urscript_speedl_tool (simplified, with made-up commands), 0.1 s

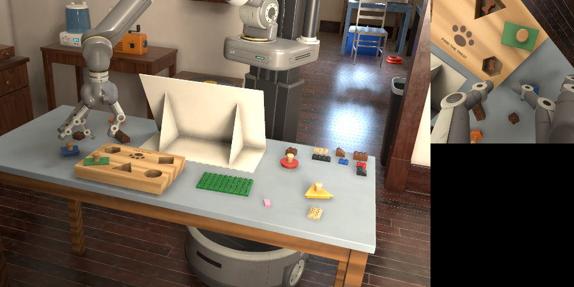R -343 581 1347, 0 100 -1, -93 -1 -37, 35, tips 0 -30 176, 30 123 158, 0 28 178, -30 121 160. Camera 677, 2 41 91, 100 -5 0

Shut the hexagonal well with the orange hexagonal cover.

speedl(in_tool([-0.215, -0.075, -0.001, 0.03, 0.00, 0.08]), a=5)
rq_move(196)
set_thumb([0.000, 0.000, 0.000])
set_index([0.000, 0.000, 0.000])
set_middle([0.000, 0.000, 0.000])
set_ring([0.000, 0.000, 0.000])
